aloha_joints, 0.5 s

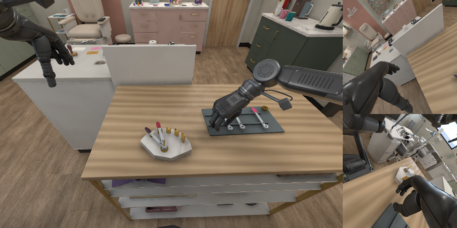R joints 109 61 -113 97 134 -66 -84, 433 -247 100, 9 3 -100, -25 97 1, 26, tips 15 26 124, 24 67 126, 6 67 125, -10 40 66, -22 39 59. L joints 108 51 -70 102 -103 96 -132, 500 237 320, 0 0 -100, -100 0 0, 96, tips 15 12 123, 21 -106 124, 4 -106 125, -13 -107 122, -28 -104 102. Torso joints 283. Camera 99 -11 517, 70 -9 -70, -13 -99 1
[1.880, 0.885, -1.218, 1.779, -1.795, 1.668, -2.301, 1.00, 0.015, 0.012, 0.123, 0.021, -0.106, 0.124, 0.004, -0.106, 0.125, -0.013, -0.107, 0.122, -0.028, -0.104, 0.102, 1.902, 1.059, -1.973, 1.687, 2.333, -1.159, -1.460, 0.27, 0.015, 0.026, 0.124, 0.024, 0.067, 0.126, 0.006, 0.067, 0.125, -0.010, 0.040, 0.066, -0.022, 0.039, 0.059, 0.283]

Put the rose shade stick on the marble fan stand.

[1.879, 0.885, -1.219, 1.779, -1.797, 1.667, -2.301, 1.00, 0.015, 0.012, 0.123, 0.021, -0.106, 0.124, 0.004, -0.106, 0.125, -0.013, -0.107, 0.122, -0.028, -0.104, 0.102, 1.849, 1.176, -1.980, 1.402, 2.362, -1.319, -1.702, 0.27, 0.015, 0.026, 0.124, 0.024, 0.067, 0.126, 0.006, 0.068, 0.125, -0.010, 0.040, 0.066, -0.021, 0.039, 0.059, 0.284]
